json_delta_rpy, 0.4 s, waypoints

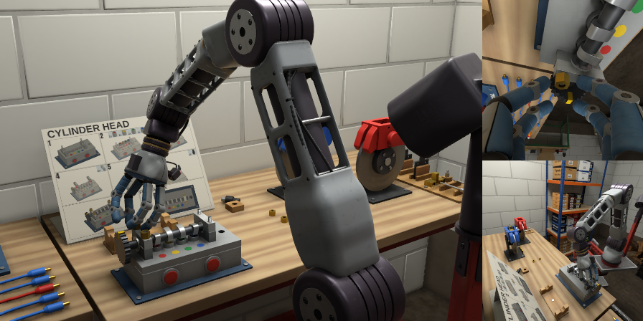R 666 -372 140, 35 33 -88, -70 72 -1, 32, tips 19 -23 146, 18 26 147, -18 22 146, -18 -21 146. Base. Camera 550 650 591, -11 -95 -30, -99 12 -1

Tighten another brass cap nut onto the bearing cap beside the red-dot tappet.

{"arm": {"position": {"x": -13.4, "y": 4.3, "z": -0.3}, "rotation": {"roll": -0.2, "pitch": 0.1, "yaw": 56.2}, "grip": 0.22, "thumb": {"thumb_x": 0.0, "thumb_y": 0.9, "thumb_z": 0.1}, "index": {"index_x": 0.0, "index_y": -2.7, "index_z": -0.1}, "middle": {"middle_x": 0.0, "middle_y": -0.6, "middle_z": 0.2}, "ring": {"ring_x": 0.0, "ring_y": -0.6, "ring_z": 0.0}}, "base": {"forward": 0.3, "left": 0.2, "turn_left": 0.0}}
